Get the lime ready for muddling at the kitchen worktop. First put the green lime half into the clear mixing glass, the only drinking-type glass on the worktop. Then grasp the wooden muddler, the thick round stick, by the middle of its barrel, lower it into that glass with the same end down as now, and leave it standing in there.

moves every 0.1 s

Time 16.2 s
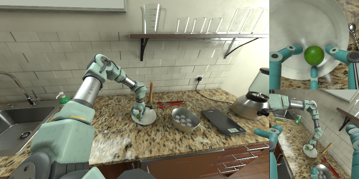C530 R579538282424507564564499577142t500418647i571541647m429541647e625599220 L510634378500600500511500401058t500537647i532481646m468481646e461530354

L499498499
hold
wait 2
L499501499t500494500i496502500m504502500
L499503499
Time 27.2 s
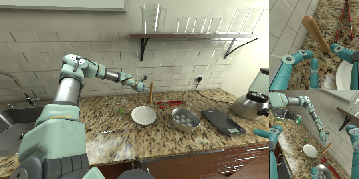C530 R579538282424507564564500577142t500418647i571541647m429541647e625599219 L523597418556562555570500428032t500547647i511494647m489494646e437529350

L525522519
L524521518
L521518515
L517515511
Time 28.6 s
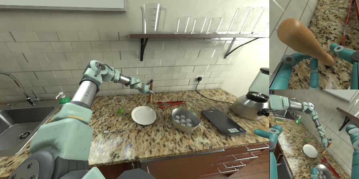C531 R579538282424507564564500577142t500418647i571541647m429541647e625599219 L535608427557561555570500428031t500547647i511494646m490494647e454536355

hold
hold
hold
Lt500489500i496502500m503502500
Lt500491502
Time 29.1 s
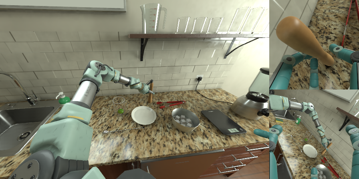C531 R579538282424507564564500577142t500418647i571541647m429541647e625599219 L535608427557561555570500428026t500542647i509495647m491495647e454537355

Lt500491502i497502500
Lt500491501
Lt500488500
Lt500487499
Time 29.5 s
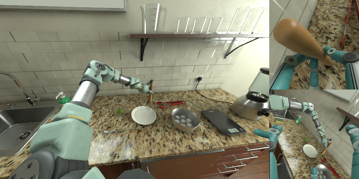C531 R579538282424507564564500577142t500418647i571541647m429541647e625599219 L535608427557561555570500428016t500531649i507495647m492495647e454537355

Lt500487498
Lt500486496i499502499m502502499
Li498505499m502504499
Li498509498m503507498
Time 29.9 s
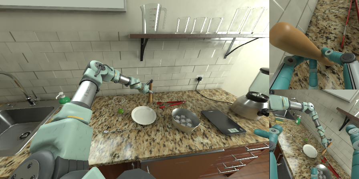C531 R579538282424507564564500577142t500418647i571541647m429541647e625599219 L535608427557561555570500428016t500526648i508492648m493493648e454537355

Lt500489497i497512496m503510497
Li495513494m504513495
hold
L499497498
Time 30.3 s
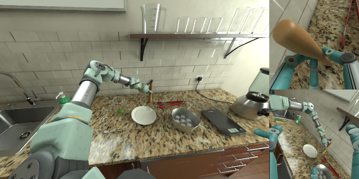C531 R579538282424507564564500577142t500418647i571541647m429541647e625599219 L535608427557562555570500428015t500529650i508495647m493495647e454537355

L498489497
L496478496
L489463492i499501500m501501499e502462488
L480453487
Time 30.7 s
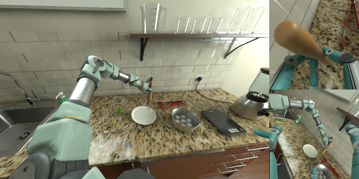C531 R579538282424507564564500577142t500418647i571541647m429541647e625599219 L533600426557561555569500428015t500528649i507494647m493494647e453531353

L469449481m501502498
L461453477i498506498m502506497
L455459474i497510496m502510496
L452464473i497512495m503512495
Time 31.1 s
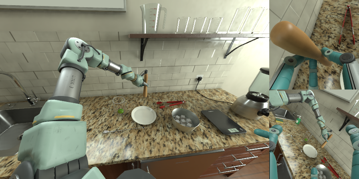C531 R579538282424507564564499577142t500418647i571541647m429541647e625599219 L520585420557561555569500428015t500526649i507493647m492493647e445514345

L450468472
L449471471e486456463
L448474470i500502500m501502500e485460462
L447476469i499502500m502503501e484465462
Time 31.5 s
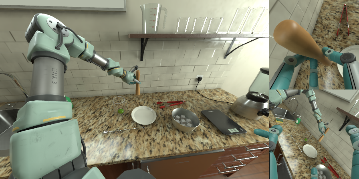C531 R579538282424507564564500577142t500418647i571541647m429541647e625599219 L503575411557561555570500428015t500527649i508493647m492494647e436500332

L446478469i499504500m503506500e481471462
L445480470i498508497m502508499e478476462
L445483470i497512496m503512497e474483463
L446485471i496513495m503512495e477485464
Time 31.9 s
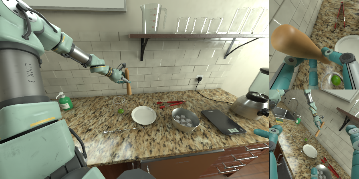C530 R579538282424507564564500577142t500418647i571541647m429541647e625599219 L484569401557561555570500428015t500527649i508494648m493494648e427491319

L451488473e479489467
L457491476e481493472
L467496481e484497480
L476499487e489499488
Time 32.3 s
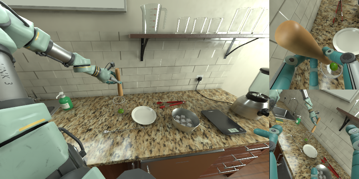C530 R579538282424507564564500577142t500418647i571541647m429541647e626599220 L470566394557561555570500428015t500528650i508496648m493495647e419488308

L487500492e495500495
Le499500499
hold
hold
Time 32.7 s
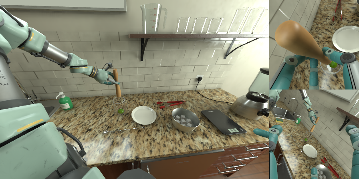C530 R579538282424507564564500577142t500418647i571541647m429541647e626599219 L468567393557561555570500428015t500528650i508496648m493495647e417488306

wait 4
L500498499
hold
hold
hold
L499504497
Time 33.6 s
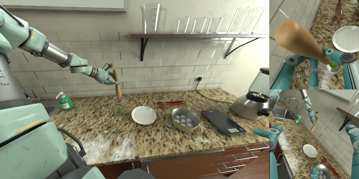C530 R579538282424507564564500577142t500418647i571541647m429541647e626599219 L468566393556562555570500428015t500528650i508496648m493495647e417488306

L498512496
L496524496499500498500
L493532497498500496500
L489538500497500493500
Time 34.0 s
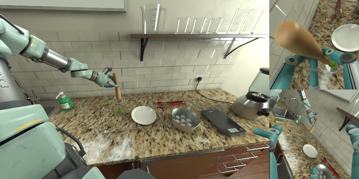C530 R579538282424507564564500577142t500418647i571541647m429541647e625599220 L467573393558561554570498428015t500528650i508496648m493495647e411494309

L487540502496500491500
L486540504495501489500
L486539504494501489500
L488535503495501490500
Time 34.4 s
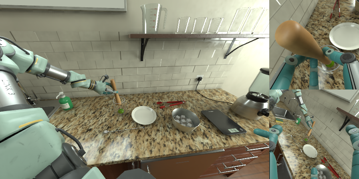C530 R579538282424507564564500577142t500418647i571541647m429541647e626599219 L463587394565557550568486428015t500528650i508496648m493495647e402508315

L491530502496500493500
L494522501498500495500
L496515500499500497500
L498508499
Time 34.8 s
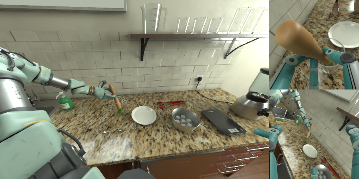C531 R579538282424507564564500577142t500418647i571541647m429541647e626599219 L460597395569554548566478428015t500528650i508496648m493495647e398517318

hold
hold
hold
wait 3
L500500499500500499500
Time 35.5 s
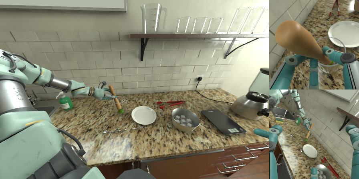C530 R579538282424507564564500577142t500418647i571541647m429541647e626599219 L460598395569554548566478429015t500528650i508496648m493495647e397519319

hold
hold
hold
hold
L504497499500501503500
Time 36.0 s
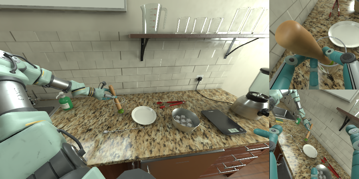C530 R579538282424507564564500577142t500418647i571541647m429541647e626599219 L460598395570553548566477429015t500528650i508496648m493495647e397519319

L508496500499501506500
L514495502498501510500
L518495503497501513500
L522495503497502515500
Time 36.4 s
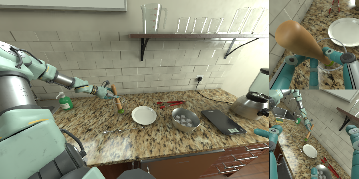C530 R579538282424507564564500577142t500418647i571541647m429541647e626599219 L464598396565560546567482428015t500528650i508496648m493495647e404514322

L523496503497502516500
L522497502497502516500
L520498502497501514500
L515499501497501511500
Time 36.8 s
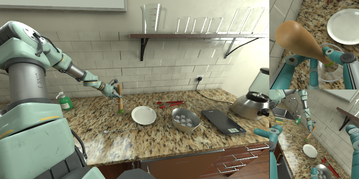C531 R579538282424507564564500577142t500418647i571541647m429541647e625599219 L470598398553573542568493427015t500529650i508496648m493495647e420503327

L511499500498501508500
L506499499
hold
hold
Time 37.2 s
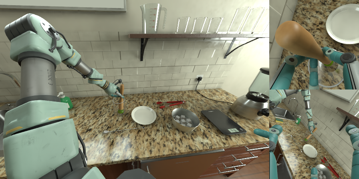C531 R579538282424507564564500577142t500418647i571541647m429541647e625599219 L473598398548578540568496427015t500529650i508496648m493495647e429500329

hold
L499499499
L500501499
L499503498
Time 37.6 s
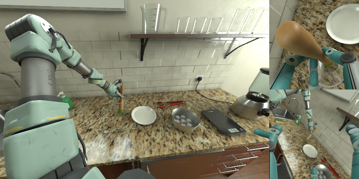C530 R579538282424507564564500577142t500418647i571541647m429541647e626599219 L473599398548578540568496427015t500529650i508496648m493495647e429500329

L499505498500499500500
L498505498
L500498498500500500500
hold
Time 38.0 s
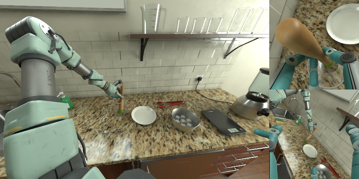C530 R579538282424507564564500577142t500418647i571541647m429541647e625599220 L473599398548577541568496427015t500529650i509496648m494495647e427501330

L500497499
hold
hold
hold
